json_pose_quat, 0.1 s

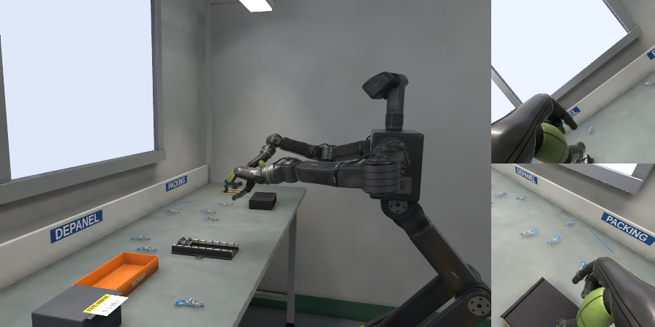R 592 -144 110, -20 33 -92, 93 37 -7, 41, tips 15 9 125, 15 85 126, 6 44 75, -10 40 66, -21 39 60. L 544 372 168, 62 1 -79, -79 -1 -62, 11, tips 15 -28 124, 15 -65 125, 6 -44 74, -10 -40 66, -22 -39 59. Base. Camera 142 1559 444, 28 -95 -14, -96 -29 1
{"right": {"position": [0.592, -0.144, 0.110], "rotation": [0.178, -0.556, -0.808, -0.080], "gripper": 0.041, "thumb": [0.015, 0.009, 0.125], "index": [0.015, 0.085, 0.126], "middle": [0.006, 0.044, 0.075], "ring": [-0.010, 0.040, 0.066], "little": [-0.021, 0.039, 0.060]}, "left": {"position": [0.544, 0.372, 0.168], "rotation": [0.233, -0.673, 0.664, -0.228], "gripper": 0.011, "thumb": [0.015, -0.028, 0.124], "index": [0.015, -0.065, 0.125], "middle": [0.006, -0.044, 0.074], "ring": [-0.010, -0.040, 0.066], "little": [-0.022, -0.039, 0.059]}, "base": [0.000, 0.000, 0.000]}

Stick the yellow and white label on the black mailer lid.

{"right": {"position": [0.592, -0.144, 0.111], "rotation": [0.177, -0.556, -0.808, -0.079], "thumb": [0.015, 0.008, 0.125], "little": [-0.021, 0.039, 0.059]}, "left": {"position": [0.543, 0.372, 0.168], "rotation": [0.232, -0.673, 0.664, -0.229], "index": [0.015, -0.065, 0.126], "little": [-0.022, -0.039, 0.060]}, "base": [-0.010, 0.051, -0.011]}
